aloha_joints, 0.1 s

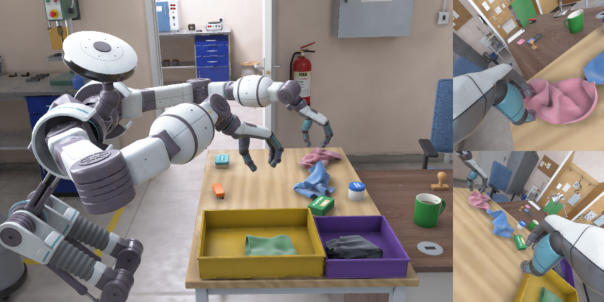R joints 143 65 -95 129 62 -64 59, 696 -185 195, 20 5 -98, 95 24 21, 42, tips 21 27 153, 30 89 155, 6 89 154. L joints 121 48 -81 79 70 -59 26, 959 320 66, 2 0 -100, -99 13 -2, 41, tips 21 -27 153, 30 -88 155, 6 -88 154. Torso joints 278. Base. Camera 621 -1490 757, -3 93 -37, 100 2 -3
[2.105, 0.842, -1.407, 1.371, 1.215, -1.037, 0.454, 0.34, 0.021, -0.027, 0.153, 0.030, -0.088, 0.155, 0.006, -0.088, 0.154, 2.504, 1.126, -1.654, 2.256, 1.084, -1.118, 1.027, 0.35, 0.021, 0.027, 0.153, 0.030, 0.089, 0.155, 0.006, 0.089, 0.154, 0.278, 0.000, 0.000, 0.000]

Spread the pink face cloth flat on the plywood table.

[2.100, 0.835, -1.411, 1.366, 1.202, -1.040, 0.465, 0.34, 0.021, -0.027, 0.153, 0.030, -0.088, 0.155, 0.006, -0.089, 0.155, 2.504, 1.126, -1.654, 2.256, 1.084, -1.118, 1.027, 0.35, 0.021, 0.027, 0.153, 0.030, 0.089, 0.154, 0.006, 0.089, 0.154, 0.278, 0.000, 0.000, 0.000]
